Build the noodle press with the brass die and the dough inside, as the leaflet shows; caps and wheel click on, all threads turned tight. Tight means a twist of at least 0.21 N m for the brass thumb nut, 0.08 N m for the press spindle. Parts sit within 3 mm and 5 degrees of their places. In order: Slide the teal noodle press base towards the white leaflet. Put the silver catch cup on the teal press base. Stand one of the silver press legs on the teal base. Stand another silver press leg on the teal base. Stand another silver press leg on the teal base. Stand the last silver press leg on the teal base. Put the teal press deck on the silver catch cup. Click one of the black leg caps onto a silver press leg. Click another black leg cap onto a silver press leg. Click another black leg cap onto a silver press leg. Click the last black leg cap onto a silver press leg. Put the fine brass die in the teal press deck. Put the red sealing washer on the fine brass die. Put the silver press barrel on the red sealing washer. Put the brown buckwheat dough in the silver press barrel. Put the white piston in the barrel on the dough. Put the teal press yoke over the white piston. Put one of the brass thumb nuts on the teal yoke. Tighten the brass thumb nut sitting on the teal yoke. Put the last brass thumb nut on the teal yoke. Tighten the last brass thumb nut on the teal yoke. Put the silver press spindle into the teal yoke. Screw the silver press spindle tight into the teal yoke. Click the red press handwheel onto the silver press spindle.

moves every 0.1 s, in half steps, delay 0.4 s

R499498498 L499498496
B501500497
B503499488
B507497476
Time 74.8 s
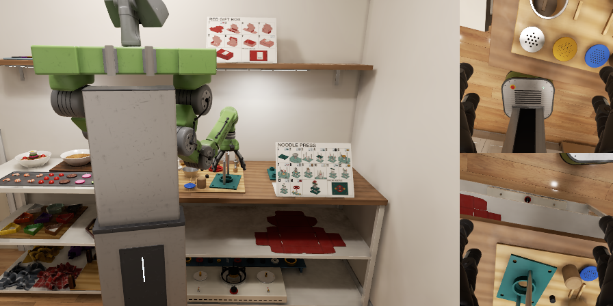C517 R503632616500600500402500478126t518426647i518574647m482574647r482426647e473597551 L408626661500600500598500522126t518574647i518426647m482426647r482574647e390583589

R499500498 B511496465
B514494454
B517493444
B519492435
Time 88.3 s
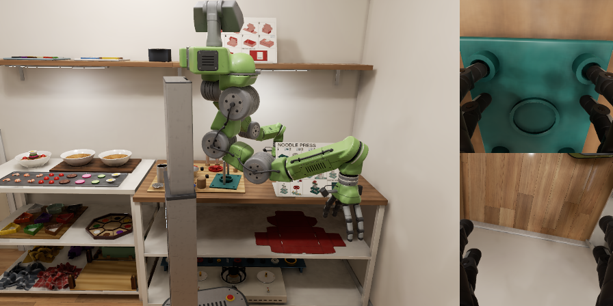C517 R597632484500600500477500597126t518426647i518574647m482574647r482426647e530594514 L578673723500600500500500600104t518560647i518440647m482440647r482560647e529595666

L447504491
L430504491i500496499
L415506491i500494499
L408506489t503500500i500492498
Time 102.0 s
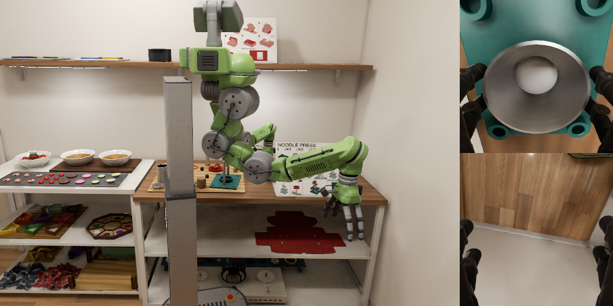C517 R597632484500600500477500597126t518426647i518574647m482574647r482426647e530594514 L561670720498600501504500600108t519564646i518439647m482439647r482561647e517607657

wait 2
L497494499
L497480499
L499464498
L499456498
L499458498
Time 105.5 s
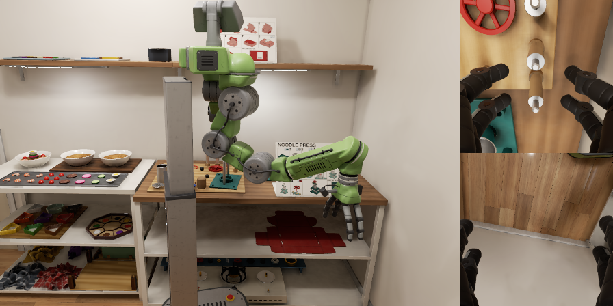C517 R597632484500600500477500597126t518426647i518574647m482574647r482426647e530594513 L504646758500600500503500600058t518537647i518463647m482463647r482537646e495592682

L501560496t500487500i500512500m500512500r500488500
L499554496t500487500i500512500m500512500r500488500
L499534496t500487500i500513500m500513500r500488500
L499510498t500489500i500513500m500513500r500488500
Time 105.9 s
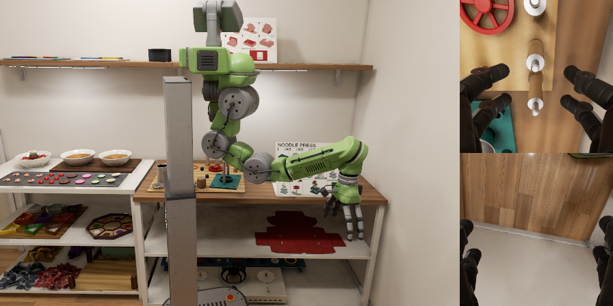C517 R597632485500600500477500597126t518426647i518574647m482574647r482426647e530594513 L504651758500600500502500600048t518532647i518467647m482467647r482533647e495592682

Li500506500m500506500r500490500
Lt500499499i500500499m500506500r500495500
Lt500492497i500510496m500507497r500494498
L497496499t500483492i500525489m500520490r500482491
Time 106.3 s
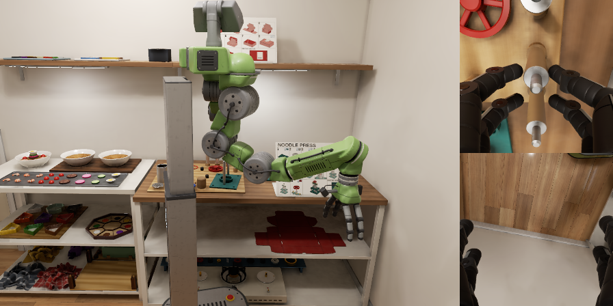C517 R597632485500600500477500597126t518426647i518574647m482574647r482426647e530594513 L505659758500600500502500600020t518517648i518480647m482482647r482519647e495593681

L497482499t500475488i500536482m500529483r500472484
L497466499t500473486i500539479m500527483r500473483
L499450496i500538480m500523486r500477486
L502442493i500537480m500522487
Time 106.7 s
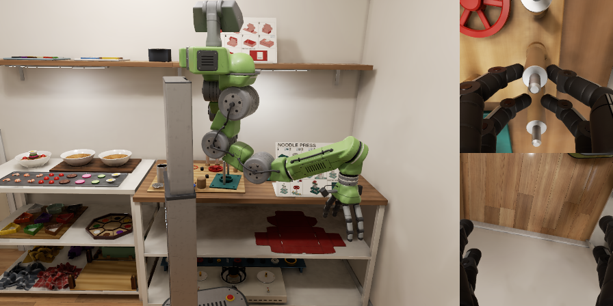C517 R597632485500600500477500597126t518426647i518574647m482574647r482426647e530594513 L505659758500600500503500600019t518516647i518481647m482492644r482509645e495593681

L510436484t500474487i500536481r500478487
L518436471
L535448451
L549458435t500475488m500521488r500479488e521528460
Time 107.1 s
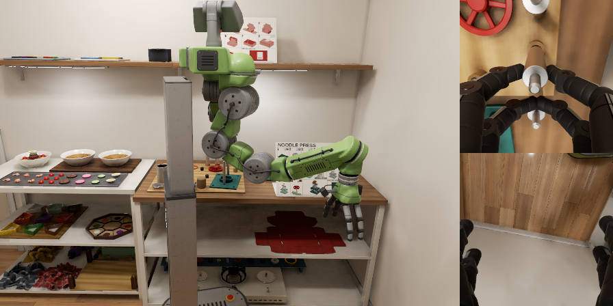C517 R597632485500600500477500597126t518426647i518574647m482574647r482426647e530594513 L505650757500600500502500600017t518515647i518482647m482496642r482506643e495593681

L557462421e524530455
L560464418i500535482m500520488
L556474424
L549488430t500476488i500534483m500520489r500480489
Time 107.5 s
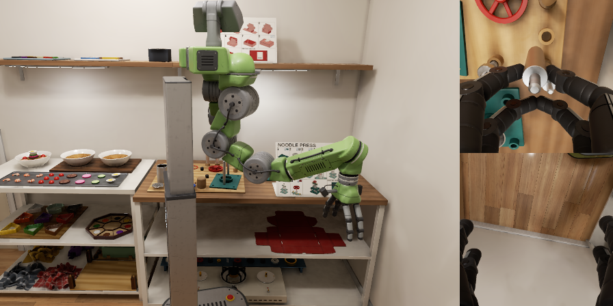C517 R597632485500600500477500597126t518426647i518574647m482574647r482426647e530594513 L510640751500600501502499600017t518515647i518482647m482496642r482506643e497595677

L549510430m500519489
L552530425
L557542421
L559544419
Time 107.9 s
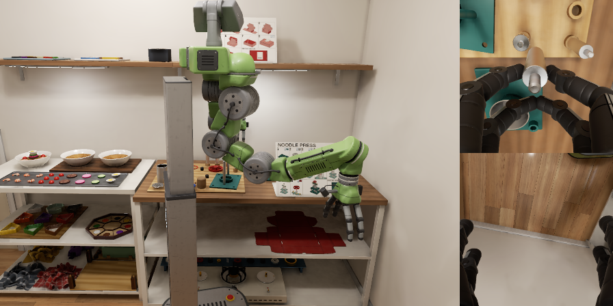C517 R597632484500600500477500597126t518426647i518574647m482574647r482426647e530594513 L522634735500600501502499600017t518515647i518482647m482496642r482506643e501600667

L559544419
L554540425
L542536441
L527530460
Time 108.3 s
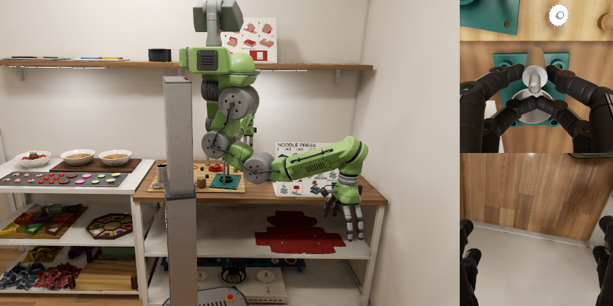C517 R597632485500600500477500597126t518426647i518574647m482574647r482426647e530594514 L535642718500600501503499600017t518515647i518482647m482496642r482506643e504607652

L513516481
hold
L497498499
L497498499
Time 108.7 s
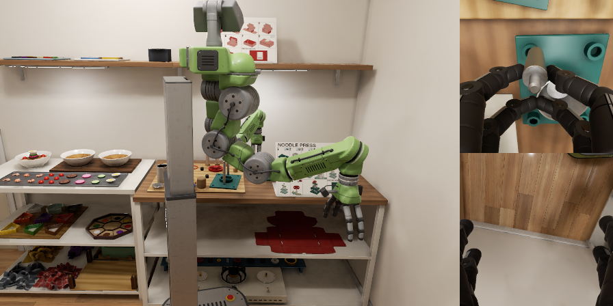C517 R597632484500600500477500597126t518426647i518574647m482574647r482426647e530594514 L544650705500600500502500600017t518515647i518482647m482496642r482506643e505613644

hold
L500500500500502500500
L500504500
L500510500498500501500
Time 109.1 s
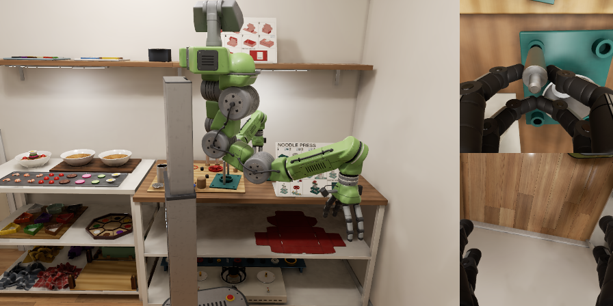C517 R597632484500600500477500597126t518426647i518574647m482574647r482426647e530594514 L545651704500600500502500600017t518515647i518482647m482496642r482506643e505613644

L498514501
L497518499500500500500
L497518499
L499522498
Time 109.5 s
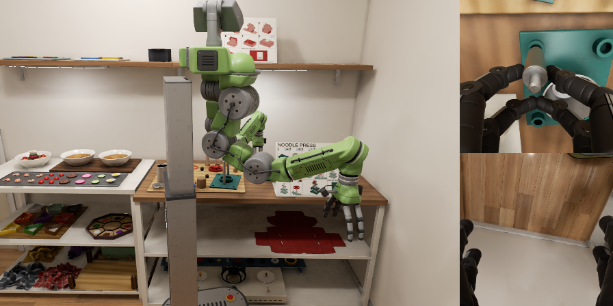C517 R597632484500600500477500597126t518426647i518574647m482574647r482426647e530594513 L545651704500600500503500600017t518515647i518482647m482496642r482506643e505613644

L499522498
L499514498
hold
hold
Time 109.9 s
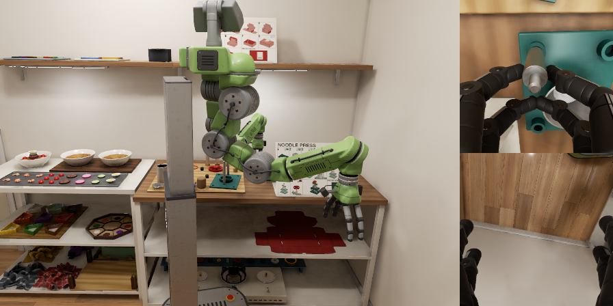C517 R597632484500600500477500597126t518426647i518574647m482574647r482426647e530594513 L545656705500600499503501600017t518515647i518482647m482496642r482506643e505614643

hold
L498500501t500488495i500518493m500510495r500490495
Lt500501500i500501500m500501500r500499500
Li500499500m500499500r500501500
Lt500501500i500499500m500499500r500501500
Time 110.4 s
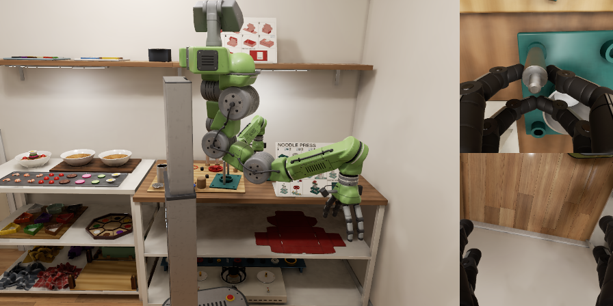C517 R597632484500600500477500597126t518426647i518574647m482574647r482426647e530594513 L545658704500600499503501600017t518515647i518481647m482496642r482506643e504615643

Lt500501500i500499500m500498500r500502500
Lt500503500i500498500m500498500r500502500
Lt500509499i500492499m500487501r500511501
Lt500513499i500487499m500480503r500518502
Lt500516499i500484499m500475503r500523502
Lt500512500i500488500m500480502r500519502
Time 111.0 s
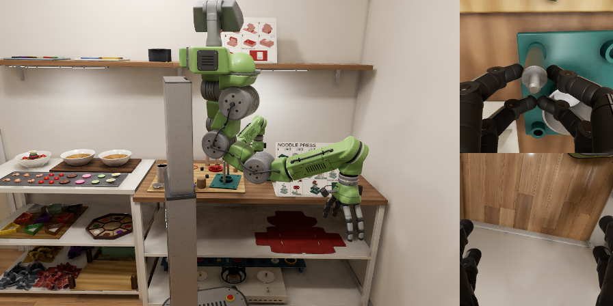C517 R597632484500600500477500597126t518426647i518574647m482574647r482426647e530594513 L545658704500600499503501600023t518518647i518478647m482493643r482509644e504615643

Li500495500m500487501r500513501
hold
hold
hold
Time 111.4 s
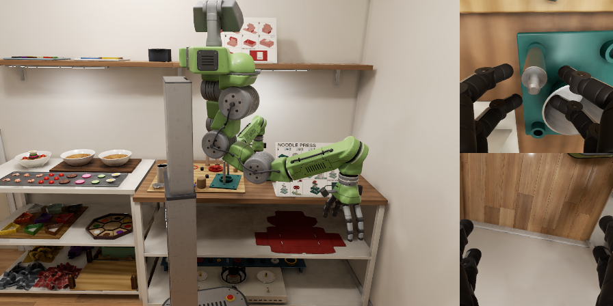C517 R597632484500600500477500597126t518426647i518574647m482574647r482426647e530594514 L545658704500600499503501600054t518534646i518464646m482470646r482530646e504615643

Lm500499500
hold
L497484499
L497458499
L496438501
L494434506500504500500
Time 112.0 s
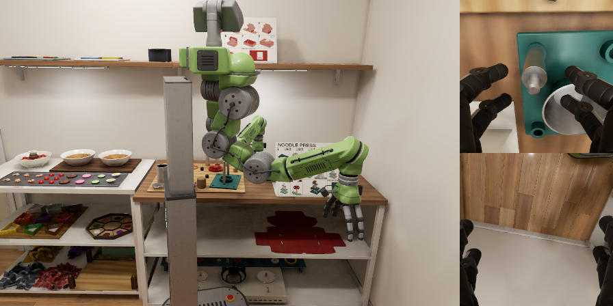C517 R597632484500600500477500597126t518426647i518574647m482574647r482426647e530594514 L545658705500600499503501600058t518537646i518463647m482464647r482536646e504615643

L486444523500512500500
L474458546500522500500
L463470568500532500500
L457476578500538500500
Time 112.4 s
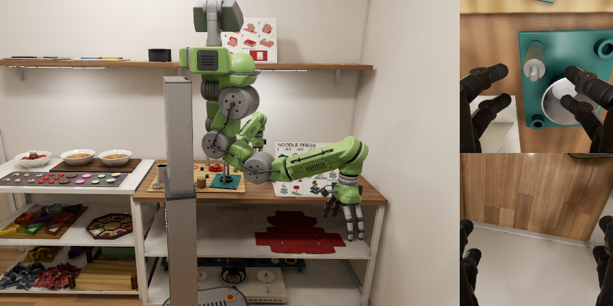C517 R597632484500600500477500597126t518426647i518574647m482574647r482426647e530594514 L545649705500600500503500600058t518537646i518463647m482463646r482536646e505612645

L455476583500540500500
L453476584500540500500
L453476584502540499500
L454476581502540499500
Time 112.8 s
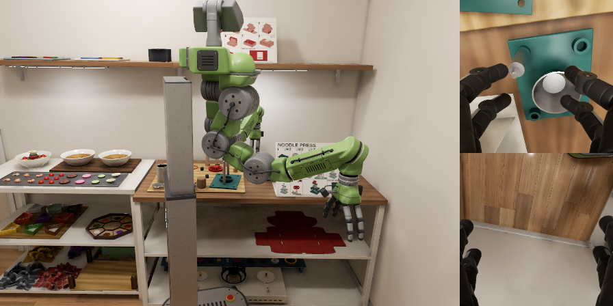C517 R597632484500600500477500597126t518426647i518574647m482574647r482426647e530594513 L539641716500600500521500598058t518537646i518463647m482463646r482536646e506605654

L454474581502540499500
L455474583503540501500
L459476578504538501500
L465480563504532499500
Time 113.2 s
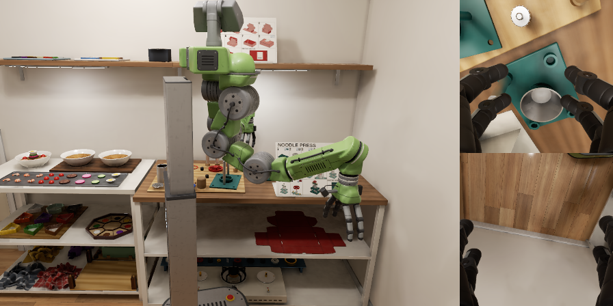C517 R597632485500600500477500597126t518426647i518574647m482574647r482426647e530594513 L530637734500600499549501587058t518537646i518463647m482463646r482536646e505597667

L475486541502522499500
L487492519
hold
L499498496502500499500
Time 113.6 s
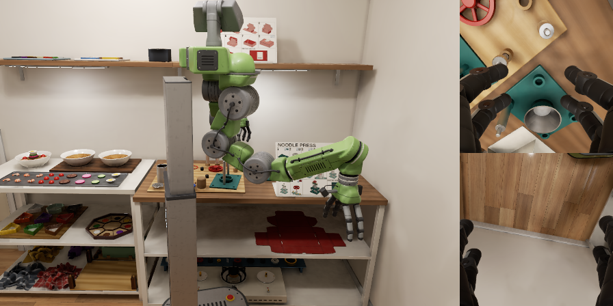C517 R597632485500600500477500597126t518426647i518574647m482574647r482426647e530594513 L522633749500600499569501572058t518537646i518463647m482463646r482536646e503589677

hold
hold
R497504499 L499502498
R497516499e500518500 L499514498e502516499
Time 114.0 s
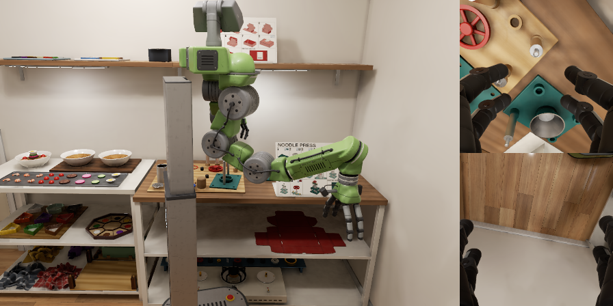C517 R597632485500600500477500597126t518426647i518574647m482574647r482426647e530594513 L519631755500600499576501565058t518537646i518463647m482463646r482536646e502585682

R499534498e500534500 L499532498e502532499
R499548498e500546500 L499546496e502544499
R499552498e500548500 L499550498e500548500
R499548498e500548500 L499546498e500548500
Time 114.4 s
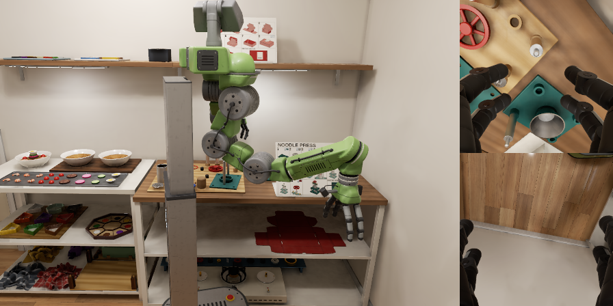C517 R597632485500600500477500597126t518426647i518574647m482574647r482426647e530594514 L519631755500600500576500565058t518537646i518463647m482463646r482536646e502586681

R497540497e500542500 L499536498e501544502
R497524497e502530499 L497522497e501534502
L497508497
hold
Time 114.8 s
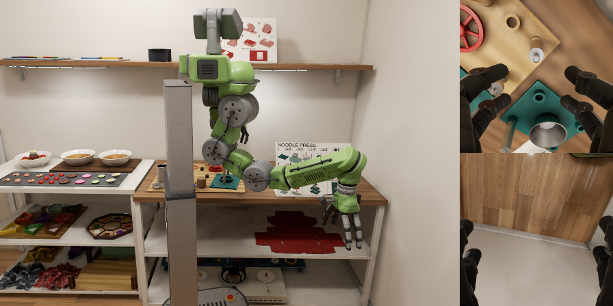C517 R597641485500600500477500597126t518426647i518574647m482574647r482426647e530602514 L519640755500600500576500565058t518537646i518463647m482463646r482536646e502594681

hold
R499502498
hold
L499508498t500496500i500504500m500504500r500496500
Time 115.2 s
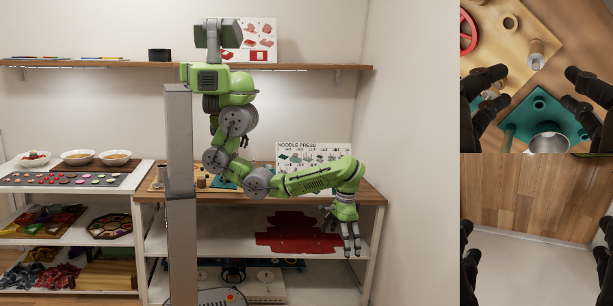C517 R597647485500600500477500597126t518426647i518574647m482574647r482426647e530609514 L519646755500600500576500565058t518537646i518463647m482463646r482536646e502601681

L501532497t500490500i500510500m500510500r500490500
L501552496t500488500i500512500m500512500r500488500
L499560496t500488500i500512500m500512500r500488500
L499548498t500488500i500512500m500512500r500488500
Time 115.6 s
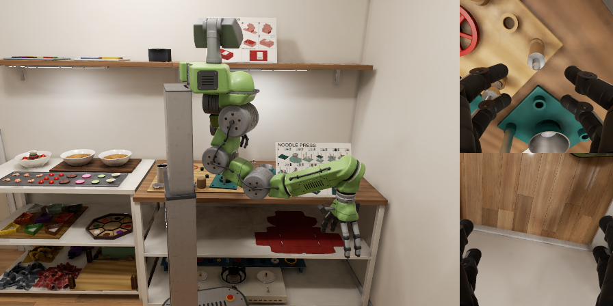C517 R597647485500600500477500597126t518426647i518574647m482574647r482426647e530609513 L519647755500600500576500565057t518536646i518463647m482464647r482536646e502601681

L499526498t500488500i500512500m500512500r500488500
Lt500495500m500508500r500492500
Lt500494498i500510497m500509497r500491497
Lt500484492i500524488m500521489r500479489
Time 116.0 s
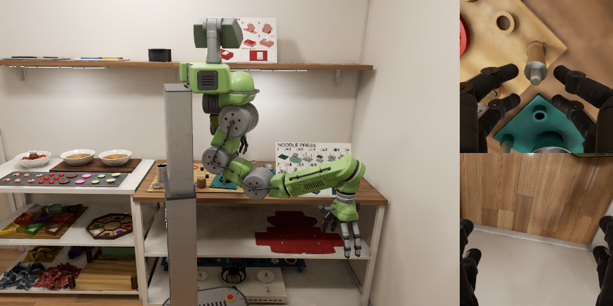C517 R597647485500600500477500597126t518426647i518574647m482574647r482426647e530609514 L519657754500600499576501565032t518523647i518475647m482476647r482524646e502604680

Lt500474486i500536479m500532480r500468481
L497492499t500473485i500536478m500528482r500472482
L497476499t500472485i500538478m500525485r500476485
L499460496r500476486
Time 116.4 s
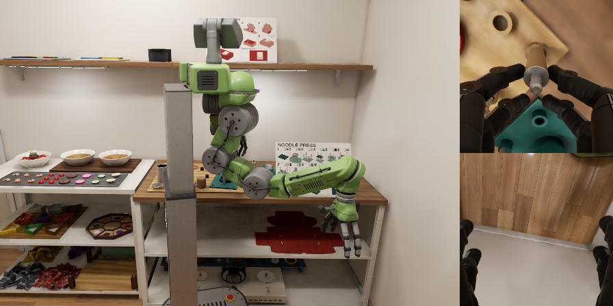C517 R597647485500600500477500597126t518426647i518574647m482574647r482426647e530609514 L519659754500600500576500565019t518517647i518482647m482487645r482513645e502605680

L501452496
L506450494
L518456490
L536468482500502500500
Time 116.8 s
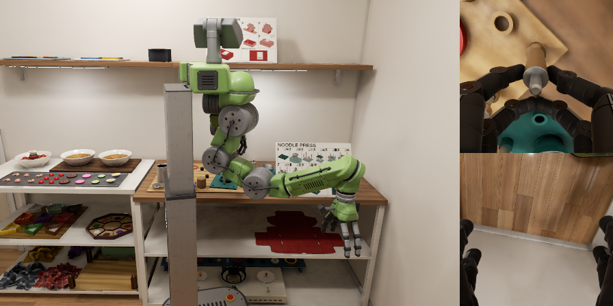C517 R597647485500600500477500597126t518426647i518574647m482574647r482426647e530609514 L519656755500600500576500565017t518516646i518483646m482495641r482505641e502605680

L561480473
L579486463500504500500
L589488456
L594488452500504500500
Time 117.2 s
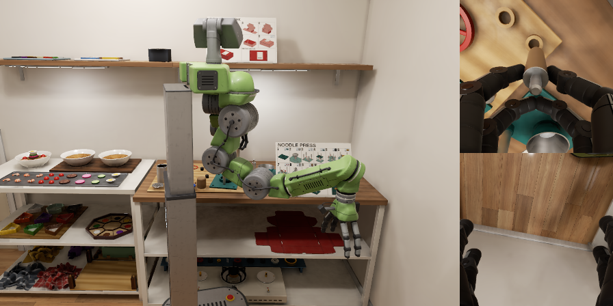C517 R597647485500600500477500597126t518426647i518574647m482574647r482426647e530609513 L523647753500600500576500565017t518516646i518483646m482495642r482505642e504602680

L595488449500504500500
L594488452500504500500
L595488456500504500500
L594490460499504498500
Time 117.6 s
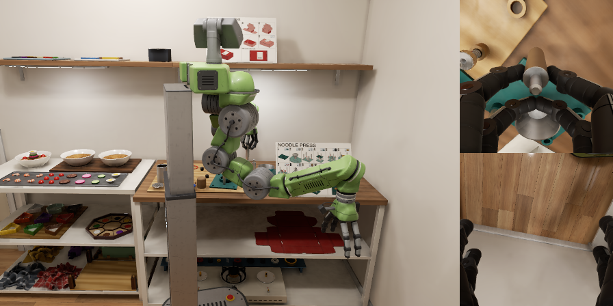C517 R597647485500600500477500597126t518426647i518574647m482574647r482426647e530609514 L542645744500600500578500563017t518516646i518483646m482495642r482505642e512602676

L592494467499504498500
L590504474
L588520481500502500500
L578532488499502498500
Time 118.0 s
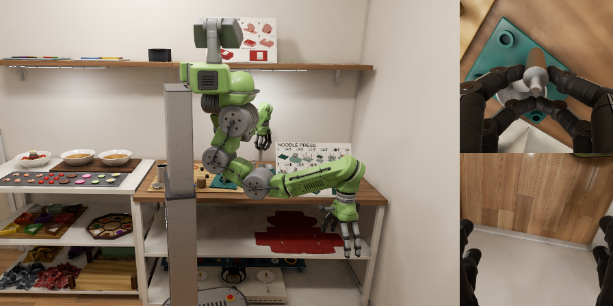C517 R597647485500600500477500597126t518426647i518574647m482574647r482426647e530609514 L562643735499600500580500561017t518516646i518483646m482495642r482505642e522601672

L557534495501502497500
L535526498
L514512498
hold
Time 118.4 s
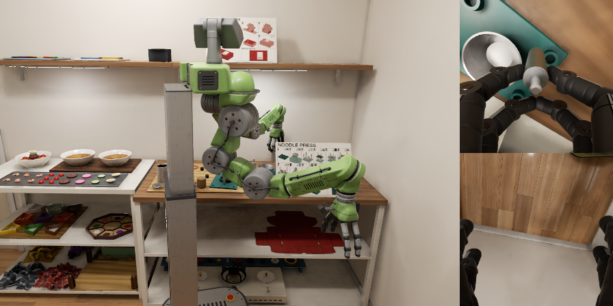C517 R597647485500600500477500597126t518426647i518574647m482574647r482426647e530609514 L579646732499600499580501559017t518516646i518483646m482495642r482505642e530597672

hold
hold
hold
L497500499
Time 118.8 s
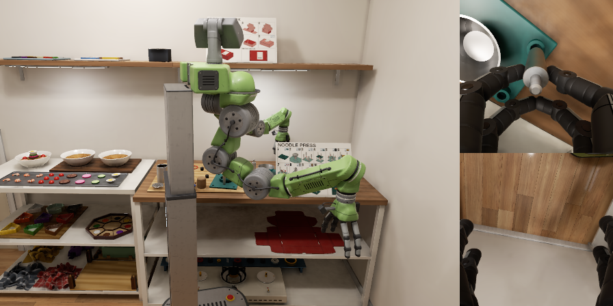C517 R597647485500600500477500597126t518426647i518574647m482574647r482426647e530609514 L586651731500600500581500559017t518516646i518483646m482495642r482505642e535595673

L497502499
L497508499
L497512499
L497516499
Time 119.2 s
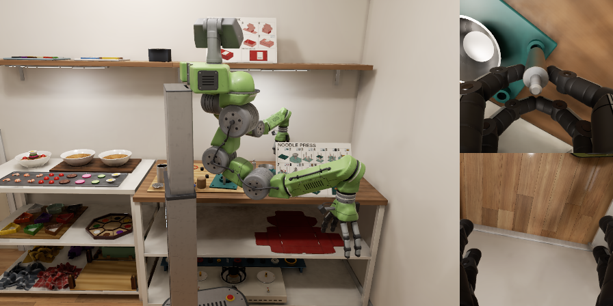C517 R597647485500600500477500597126t518426647i518574647m482574647r482426647e530609514 L585651731500600500581500559017t518516646i518483646m482495642r482505642e535595673

L497518499
L499520496
L499520498
L499512498
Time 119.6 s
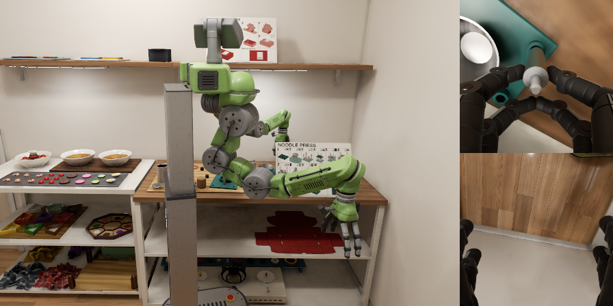C517 R597647485500600500477500597126t518426647i518574647m482574647r482426647e530609514 L585654732500600500581500559017t518516646i518483646m482495642r482505642e535595673

hold
L497500497
hold
Lt501479490i500530485m500519489r500481489
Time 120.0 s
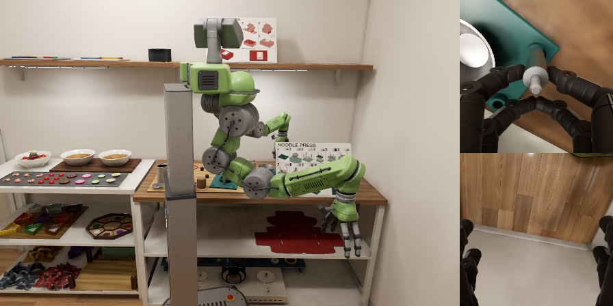C517 R597647485500600500477500597126t518426647i518574647m482574647r482426647e530609514 L585658732500600500581500559017t518516646i518483646m482495642r482505642e535596673

Lt500493497i500511496m500507497r500493497
Lt500501500i500499500m500499500r500501500
Li500499500r500501500
Lt500501500i500499500m500499500r500501500
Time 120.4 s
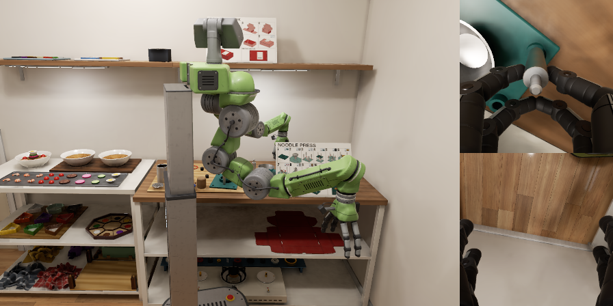C517 R597647484500600500477500597126t518426647i518574647m482574647r482426647e530609514 L585658732500600500581500559017t518516646i518483646m482495642r482505642e535596673

Lt500502500i500498500m500498500r500502500
Lt500506500i500495500m500492501r500508501
Lt500513500i500488500m500483503r500517503
Lt500516500i500484500m500477503r500524503
